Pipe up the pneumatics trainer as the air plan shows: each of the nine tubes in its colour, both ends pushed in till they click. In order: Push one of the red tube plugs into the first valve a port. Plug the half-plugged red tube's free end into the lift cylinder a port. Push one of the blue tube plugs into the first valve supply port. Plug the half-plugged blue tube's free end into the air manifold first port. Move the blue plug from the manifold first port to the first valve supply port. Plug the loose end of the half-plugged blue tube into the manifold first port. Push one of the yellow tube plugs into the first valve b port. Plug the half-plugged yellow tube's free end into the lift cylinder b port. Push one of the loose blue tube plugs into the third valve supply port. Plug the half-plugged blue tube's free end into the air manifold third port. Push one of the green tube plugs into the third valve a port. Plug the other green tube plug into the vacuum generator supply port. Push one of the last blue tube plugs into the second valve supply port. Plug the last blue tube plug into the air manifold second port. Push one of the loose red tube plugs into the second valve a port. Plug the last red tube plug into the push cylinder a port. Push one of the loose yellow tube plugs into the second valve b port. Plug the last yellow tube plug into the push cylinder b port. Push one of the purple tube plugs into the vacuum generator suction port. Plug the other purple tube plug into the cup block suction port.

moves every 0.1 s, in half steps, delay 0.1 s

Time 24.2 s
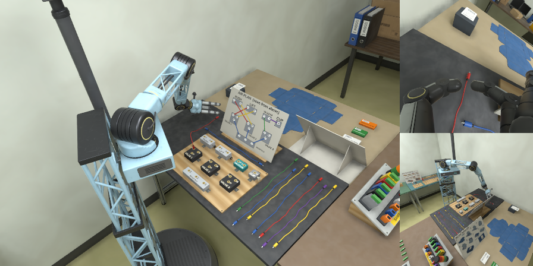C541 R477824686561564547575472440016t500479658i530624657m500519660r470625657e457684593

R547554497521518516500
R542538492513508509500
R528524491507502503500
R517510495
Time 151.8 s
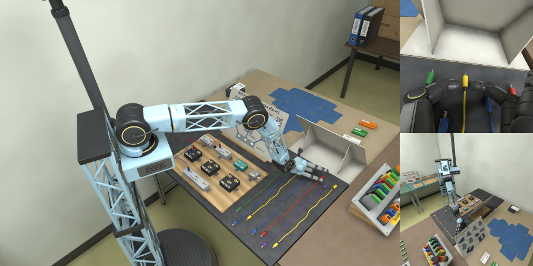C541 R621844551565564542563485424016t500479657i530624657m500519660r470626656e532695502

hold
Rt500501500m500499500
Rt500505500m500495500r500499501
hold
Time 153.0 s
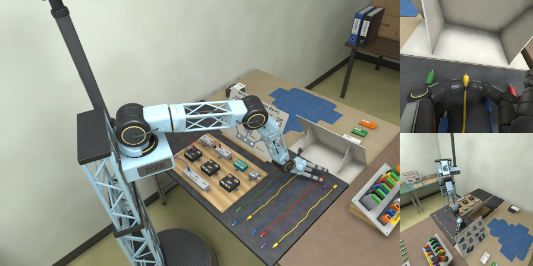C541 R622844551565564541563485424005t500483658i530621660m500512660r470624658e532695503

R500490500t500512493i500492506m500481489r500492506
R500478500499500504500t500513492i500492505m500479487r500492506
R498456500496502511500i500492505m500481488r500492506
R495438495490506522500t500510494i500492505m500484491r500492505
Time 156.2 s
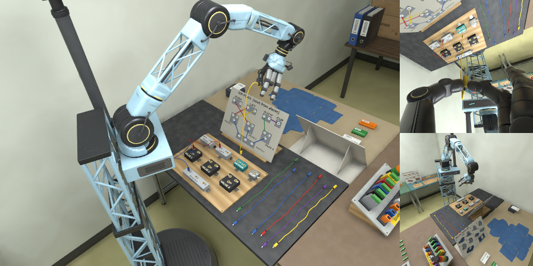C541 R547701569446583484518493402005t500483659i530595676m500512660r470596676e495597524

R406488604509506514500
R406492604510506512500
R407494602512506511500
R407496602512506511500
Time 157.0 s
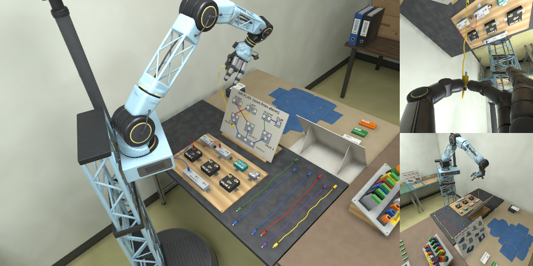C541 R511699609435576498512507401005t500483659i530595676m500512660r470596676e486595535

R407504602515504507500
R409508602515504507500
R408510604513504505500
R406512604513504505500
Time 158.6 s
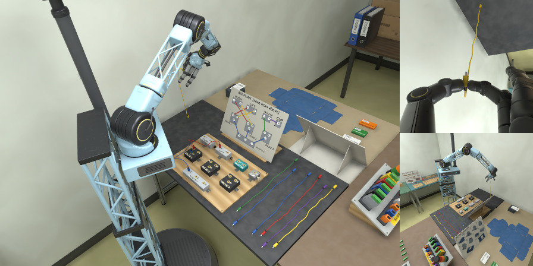C541 R446735676429567522499529404005t500483659i530595677m500511660r470596676e474621569

R507598403494510499500
R512590394494510501500
R517584391492510500500
R521580390490510500500
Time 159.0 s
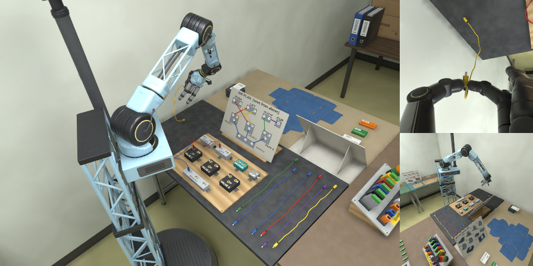C541 R447757657431568524492526404005t500483659i530595677m500511660r470596676e482624565

R520578388490510500500
R518578387487512502500t500512492i500499500m500483490r500498501e552522465
R520576388487512502500t500513491m500481488
R522576388485512501500t500514491m500480488
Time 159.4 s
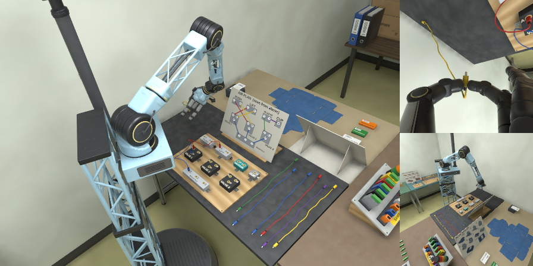C541 R451774634432569525484519403005t500483659i530594677m500512660r470596676e492627557

R520576388485512501500t500512492m500483490
R519576390485514501500t500513491m500481488
R519580392487514504500t500512492m500483490
R517590401487514502500t500511493m500485491
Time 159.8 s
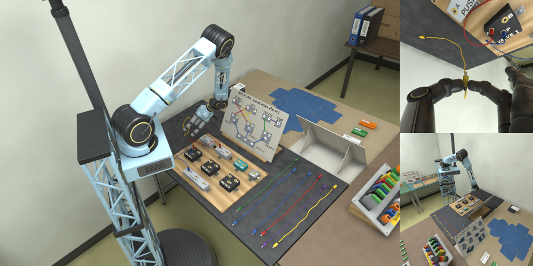C541 R455790611434570525474510404005t500483659i530594677m500512660r470594677e503634550

R514600415487512502500t500510494m500487493r500499500
R508604440489508502500t500511493m500485491
R505598464494506501500t500512492m500483490
R503582482496504499500t500513491i500501500m500481488r500501500
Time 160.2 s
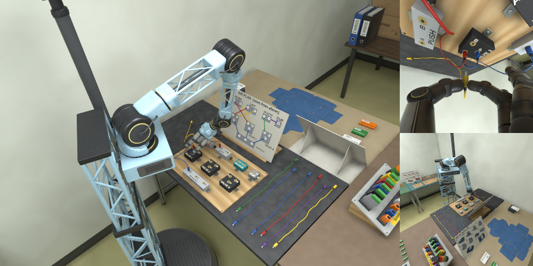C541 R458810594434571525466502406005t500484659i530594677m500512660r470593677e513650545

R502560490496504497500t500514491m500480487
R501540496
R500524500
R500510500500500500500t500511493i500499500m500485491r500499500
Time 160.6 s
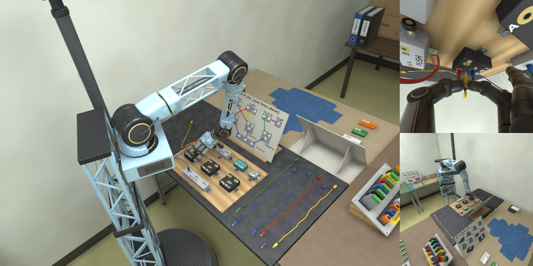C541 R459824591435572525463500407005t500484659i530595676m500512660r470594677e515664545

Rt500507495i500498501m500491495r500498501
Ri500499500r500499500
hold
Rt500507496r500501499
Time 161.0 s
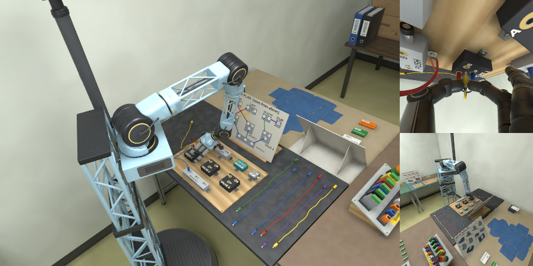C541 R459825591435572525463500407005t500484658i530593677m500512661r470593677e515664545

hold
R500500500
R498504500503500505500
R496506501504500509500
R496508499506500511500
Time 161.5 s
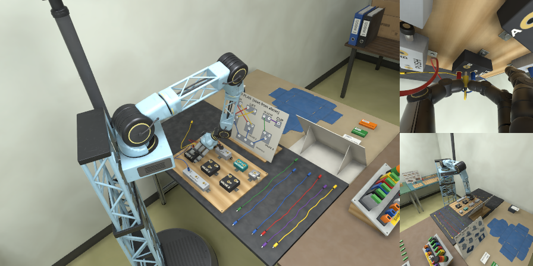C541 R459825591434571526463500407005t500484658i530593677m500512661r470594676e515665545

R498506500504500509500
R496506499505500507500
R496508499
R498510500
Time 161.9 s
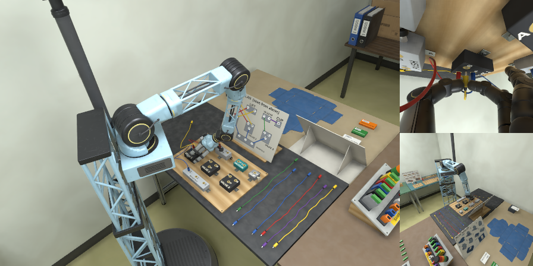C541 R458826591430565528463500407005t500484658i530593677m500512661r470594676e517670542

R502510500
R500508500
R500506498
R503502496
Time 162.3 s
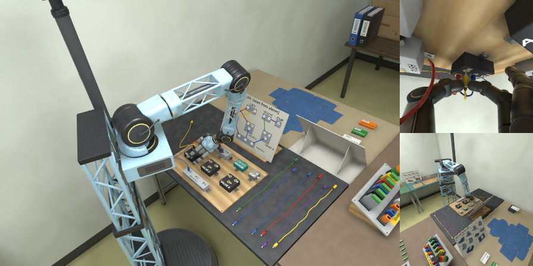C541 R458829591429565528463501407005t500484658i530593677m500512661r470594676e518673542

R507502497
R507500497
R507502497
hold
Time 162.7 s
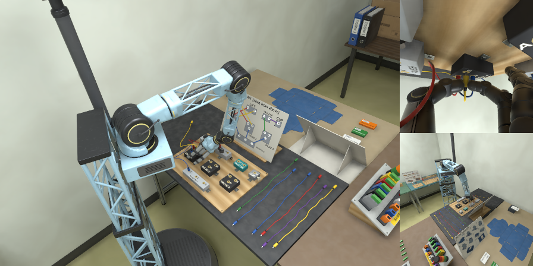C541 R458829591429565528463501407005t500484658i530593677m500512661r470594676e518673542

R502502498
R500502500t500508495i500501500m500488493r500501500
R500504500t500507496m500489494
R500504500t500508495m500487492
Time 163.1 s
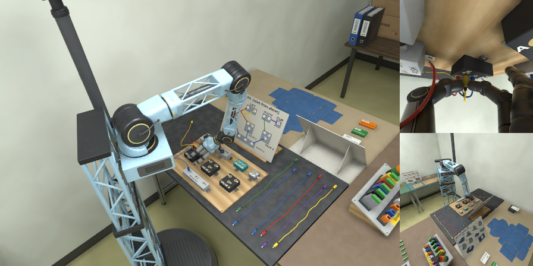C541 R459829591429565528463501407005t500484658i530594677m500512661r470595676e518673542

R500506500t500510494m500485491
R500506500t500511494m500483490
R500508500t500513493m500481488
R500508500t500514492m500479486
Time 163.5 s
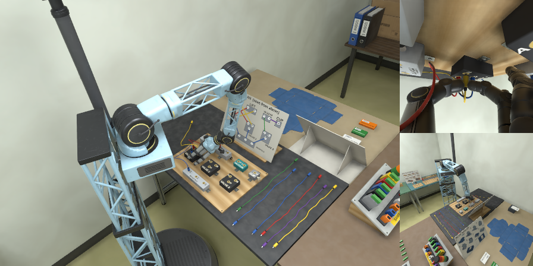C541 R459830591429565528463501407005t500484658i530594677m500512661r470595676e518674542

R500510500
hold
hold
hold
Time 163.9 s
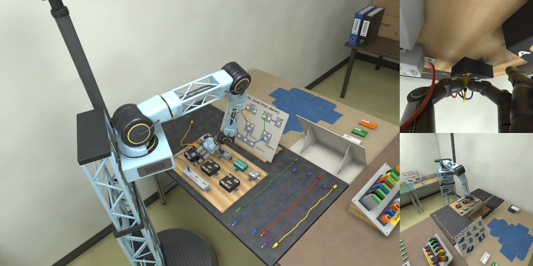C541 R459831591429565528463501407005t500484658i530594677m500512660r470595676e518675542

hold
R498500500i500501499m500479487
R498498500t500509494i500509495m500486491r500509496
R500496500t500502498i500517491m500497497r500520489
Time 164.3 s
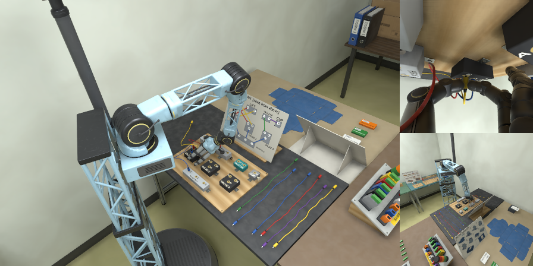C541 R459831591429565528463501407004t500484659i530595676m500512660r470595676e518675542

R500494500t500497499i500523486m500505499r500522486
R498496500498500498500i500519487m500506500r500520486
R494498501495500493500t500497500i500514489r500513490
R489502502494500487500
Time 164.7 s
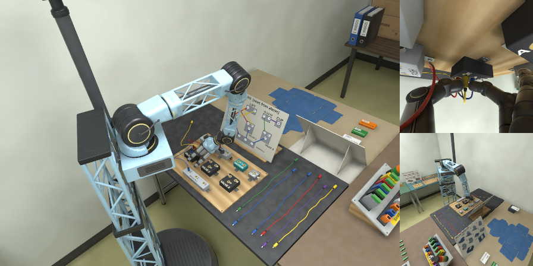C541 R459830591430565528463501407009t500482658i530617663m500515659r470618663e518674542

R487502504495500485500
R491502502494500487500m500499500
R496500501494500491500m500499500
hold
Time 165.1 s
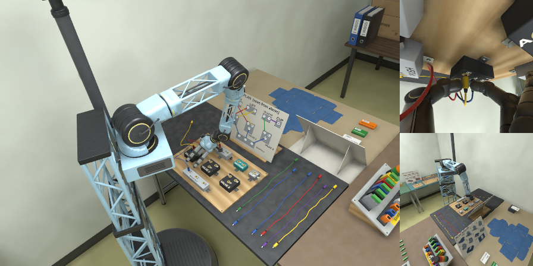C541 R457831591436573526463501407013t500481658i530624657m500517660r470624658e515669545

R498500500
hold
hold
hold
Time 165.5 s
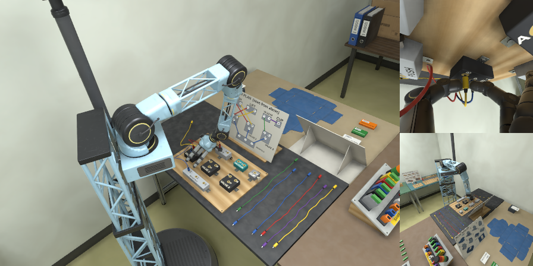C541 R457831591438574524463500407013t500480658i530624657m500517660r470624658e514668547

Rt500502500m500498500
Rt500505500m500495500
Rt500505500m500495500
Rt500500499m500499499
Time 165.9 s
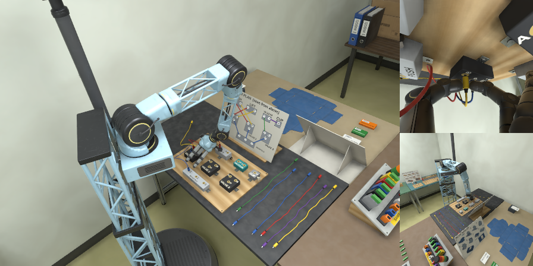C541 R457831591438574524463500407010t500482658i530624657m500515660r470624658e514668547

Rt500504497i500497503m500492495r500499501
Rt500509494i500493506m500485490r500495504
Rt500512493i500493506m500480488r500492507
R500500500i500492506m500482489r500492506
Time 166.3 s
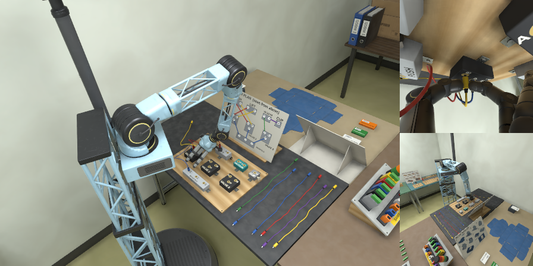C541 R457831591438574524463500407007t500483657i530622660m500513659r470622660e514668547

R498502498t500513493i500492506m500482489r500492506
R498504498i500492506m500482490r500492506
R500506498i500492505r500492505
R500510498i500492505r500493504
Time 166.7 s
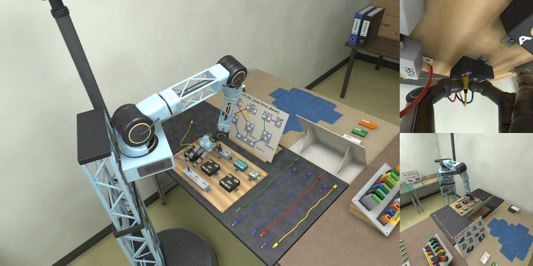C541 R457831591438574524463500407006t500483657i530612667m500512659r470612667e514668547

R498514498i500492505r500496502
R498516498i500492504r500494503
R498516498r500493503
R498514498
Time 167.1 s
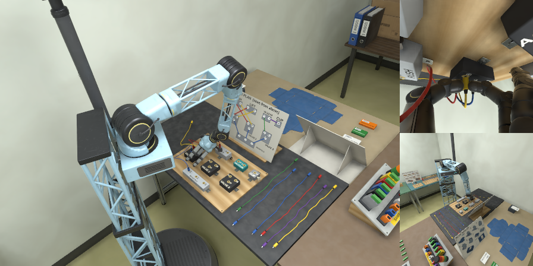C541 R457832591438574525463500407006t500483657i530602673m500512659r470604672e514669547

Ri500495502r500494503
hold
hold
Rt500506497i500501500m500490496r500499500
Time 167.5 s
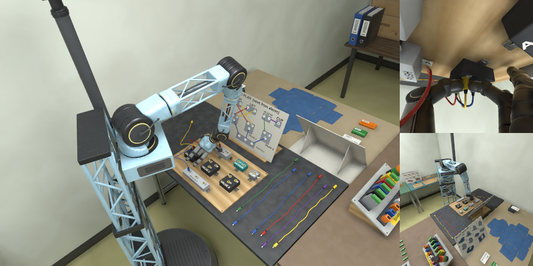C541 R457833591438574524463500407006t500483657i530596676m500513659r470596676e514670547

R498506498t500499500i500503499m500499500r500502499
R498504498i500502499m500500501
Rm500501500
R498502498t500499500
R498498498m500501500
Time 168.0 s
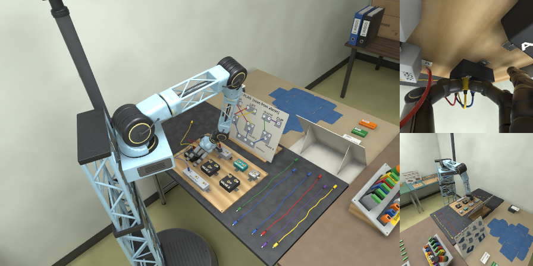C541 R457833591438574524463500407009t500481657i530597675m500514659r470597675e514670547

R498490498500500498500t500497500m500503500
R500480500
R502460498499500494500
R507442497497500485500i500502499r500502499e495428493
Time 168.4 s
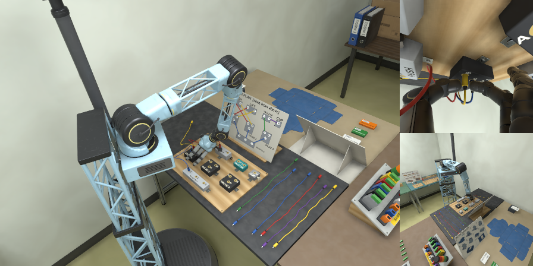C541 R457829591439576524463500407015t500478657i530597675m500516659r470597675e514665547

R507424497494502470500t500501500i500514492m500502500r500514492e491396486
R507420497492502458500i500517490m500502501r500517490e477380493
R507430497490504449500i500516490r500516490
R504448499488504445500i500513491r500514490
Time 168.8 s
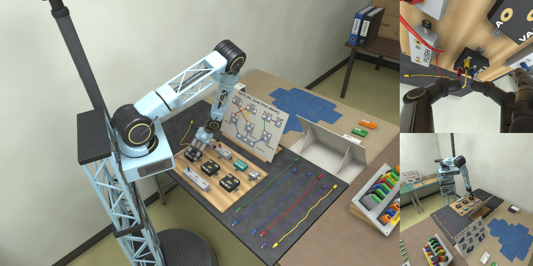C541 R459814590462590521462506408016t500479657i530613666m500518660r470613666e511643544

R504464499487504442500i500511492r500510492
R504470501489500443500t500500501r500507494e419446570
R502472509495486450500i500503497e422456568
R504474519504466460500i500501499e437466553
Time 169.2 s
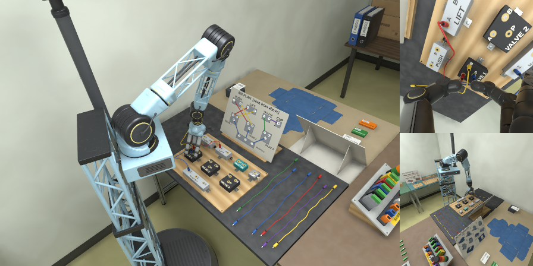C541 R461807590498599516468514406016t500479658i530623659m500518660r470624658e498632554

R509476528510450471500i500503497e460476529
R509480538512442478500e477486514
R505484550514438480500e488494508
R503486556516438479500e493498507
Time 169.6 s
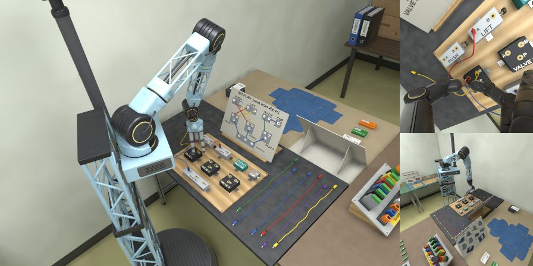C541 R463803597508597524504523403016t500479658i530622659m500518660r470624657e493628558

R503488556516438479500
R504486554517438477500
R504486554517438477500
R504488554519440475500
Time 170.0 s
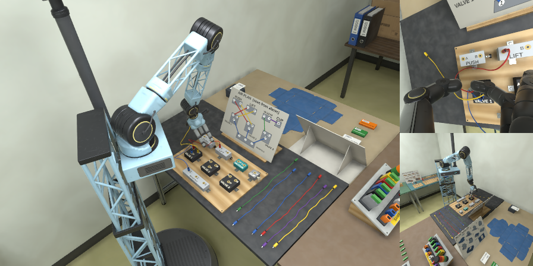C541 R463799610508591540556529422016t500479658i530622659m500518660r470624657e490628560

R506490552519442473500
R506488552519442473500e498510508
R504486552518442471500e496508509
R504486554518444469500e496510509
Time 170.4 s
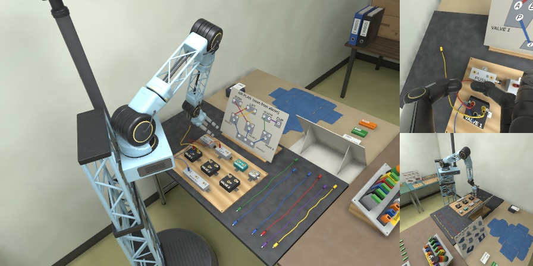C541 R464797621506585552584524452016t500479658i530622659m500518660r470624657e490629561

R504490552521446467500e498516510
R506490554523446468500e496518511
R504496552521450467500e495522515
R505506550518454469500e497528518
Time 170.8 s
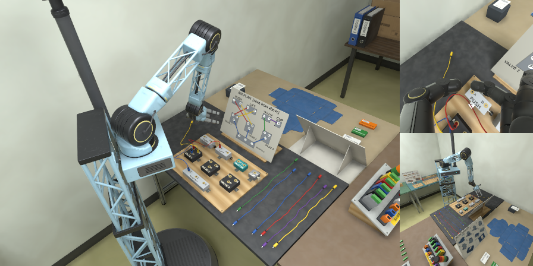C541 R465795634501575566600502496016t500479658i530622659m500518660r470624657e488632564

R504522544515464474500e495542524
R503536535512476482500
R500538522506488491500
R500528510503496496500
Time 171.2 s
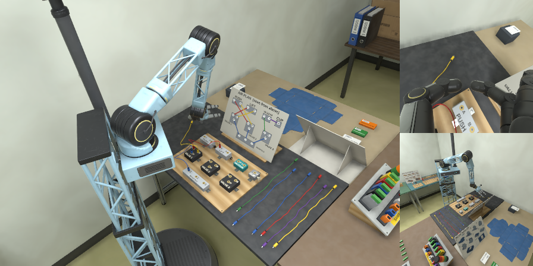C541 R465801642497569572598488516016t500479658i530622659m500518660r470624657e487641569

R502512502
hold
R500500500500500500500
hold
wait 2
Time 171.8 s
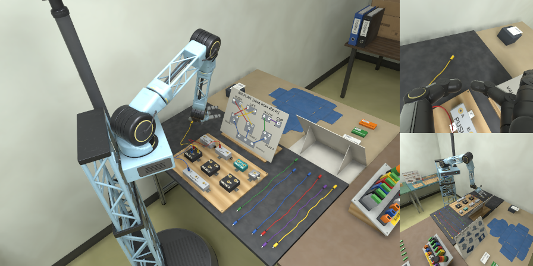C541 R465802642497569572598487516016t500479658i530622659m500518660r470624657e488643569

R498504502502502498500
R495510505504502499500
R489526514509504498500
R485540526511508496500
R472556537513510494500
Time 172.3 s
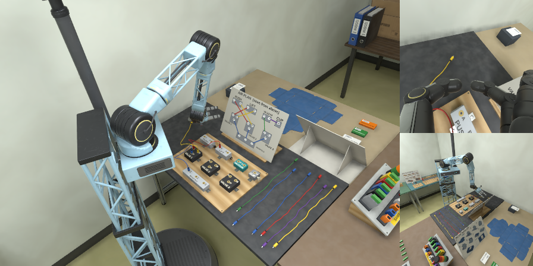C541 R464804644499567575598486514016t500479658i530622659m500518660r470624657e487647571

R464566550514512491500
R455570563511516488500e424592565
R447570571506520489500e403586569
R440562580501526494500e398576562
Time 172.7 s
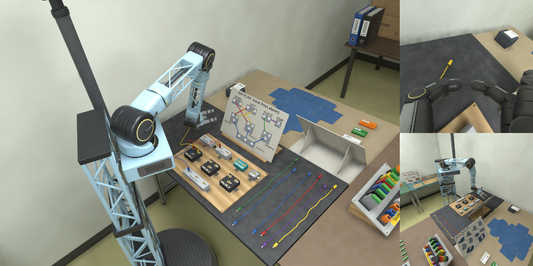C541 R458817654509560580598479505016t500479658i530622659m500518660r470624657e478665581

R437556582498534502500
R445554575496536509500
R455554563495532513500
R473552544496522511500
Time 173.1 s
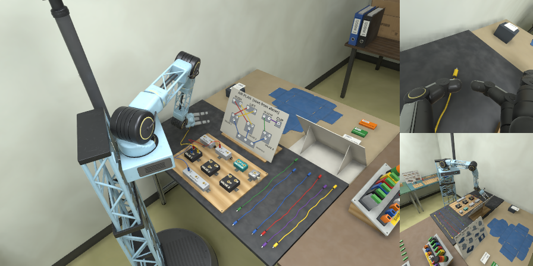C541 R447830670524560576597480485016t500479658i530622659m500518660r470624657e460680592

R488548528497512507500
R495536513497506504500
R501522506
R500510502
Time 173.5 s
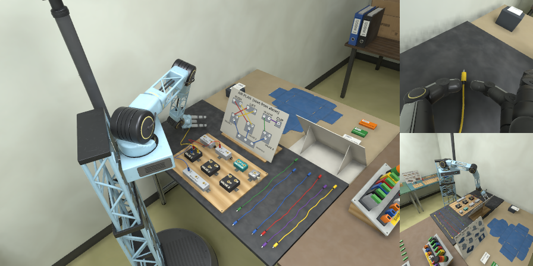C541 R443840677529564571595486474016t500479658i530622659m500518660r470624657e454691593

hold
R500500500
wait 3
R500500500
R501500504
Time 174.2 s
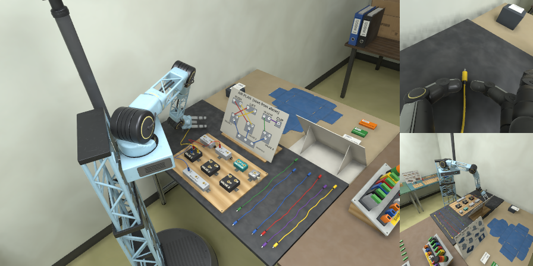C541 R443841677529564571595486474016t500479658i530622659m500518660r470624657e454691593

R502502509
R502502511
R502502511
R502502511502498500500
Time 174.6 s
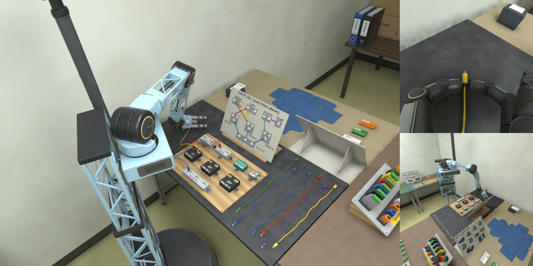C541 R443842679529564571595486474016t500479658i530622659m500518660r470624657e453692593

R503506507
R503508505
R501508504
R501508504
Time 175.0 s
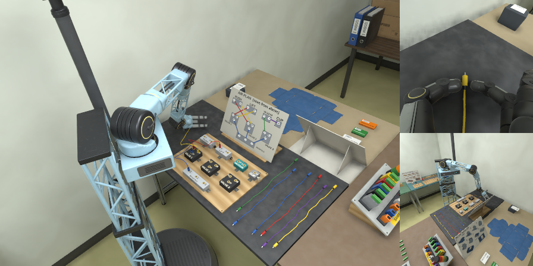C541 R444843681528564572596486475016t500479658i530622659m500518660r470624657e453694593

R500510502
R500510500
R500500498
hold
